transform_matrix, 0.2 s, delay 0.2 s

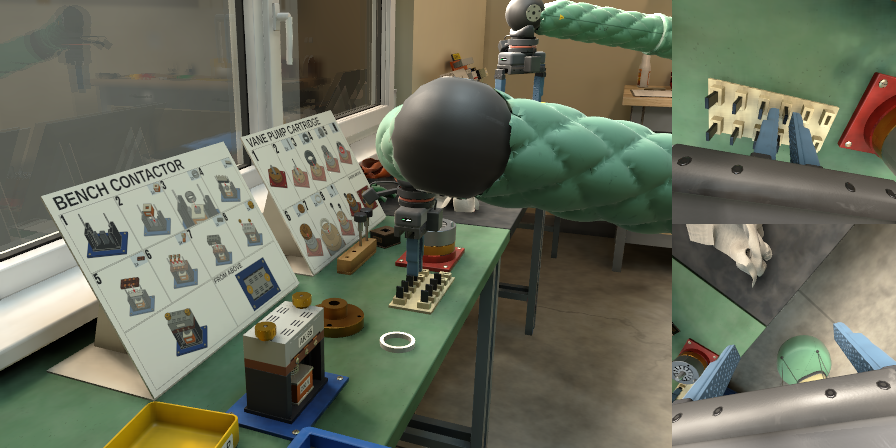R 756 -247 281, 0 0 -100, -32 -95 0, 110. L 674 294 43, 0 0 -100, 31 -95 0, 14. Camera 51 1209 474, 63 -71 -30, -75 -66 -1
right matrix: 0.946 -0.324 -0.002 0.756 -0.324 -0.946 0.005 -0.247 -0.004 -0.004 -1.000 0.281; gripper: 0.110
left matrix: 0.951 0.309 0.001 0.674 0.309 -0.951 -0.001 0.294 0.001 0.001 -1.000 0.043; gripper: 0.014

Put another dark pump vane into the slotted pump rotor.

right matrix: 0.946 -0.324 -0.003 0.756 -0.324 -0.946 0.005 -0.247 -0.005 -0.004 -1.000 0.281
left matrix: 0.951 0.309 0.001 0.675 0.309 -0.951 -0.001 0.293 0.001 0.001 -1.000 0.043; gripper: 0.000
